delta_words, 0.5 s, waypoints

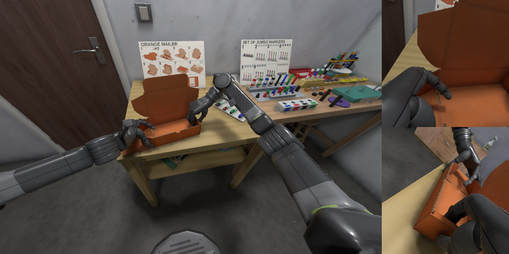R 38 432 450, -13 99 -3, -92 -13 -38, 4, tips 16 35 124, 22 54 124, 7 54 123, -11 44 56, -22 42 51. L -155 427 384, 63 67 39, 45 9 -89, 92, tips -17 13 114, 21 -65 126, 4 -124 122, -15 -129 111, -36 -119 90. Base. Head -12 36. Camera 1267, 3 71 70, 100 -4 0

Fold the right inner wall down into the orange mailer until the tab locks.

R right 4 down 22 tipright 1 close 4t501518494i500495498m499496498r500499500l501499500 L near 2 tipaway 0 close 15t498498500i500499500m500508503r500500501l500500500 E500500
